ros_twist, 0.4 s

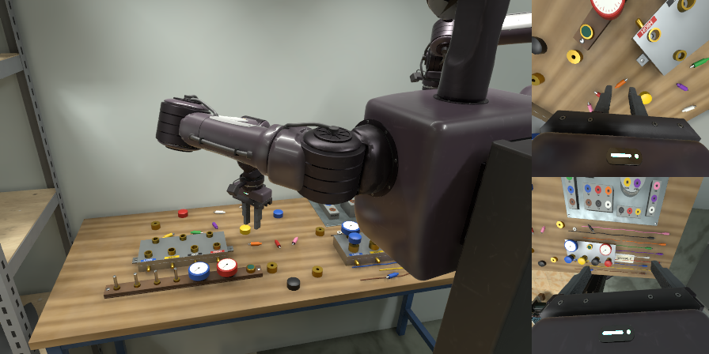R 406 -314 344, 0 0 -100, 0 -100 0, 110. L 497 199 96, 1 1 -100, 87 49 1, 30. Base. Camera -369 511 673, 84 -34 -42, -38 -93 1

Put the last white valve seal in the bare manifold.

right_twist: {linear: {x: 0.000, y: -0.002, z: -0.001}, angular: {x: 0.00, y: 0.00, z: 0.00}}
right_gripper: {position: 0.110}
left_twist: {linear: {x: -0.026, y: -0.265, z: -0.011}, angular: {x: 0.00, y: 0.01, z: 0.47}}
left_gripper: {position: 0.030}
cmd_vel: {linear: {x: 0.000, y: 0.000}, angular: {z: 0.000}}
